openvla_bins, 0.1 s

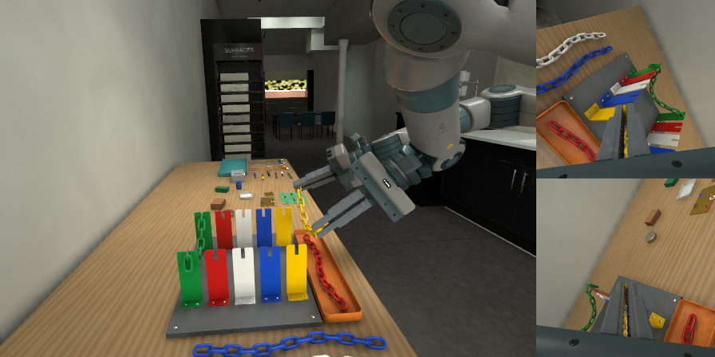R 90 22 871, -85 36 39, 53 65 55, 6. L 104 100 593, -76 61 23, -60 -79 12, 6. Camera 437, -3 -96 -27

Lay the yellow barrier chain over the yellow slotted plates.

123 130 125 130 122 140 9 122 129 128 126 129 140 9
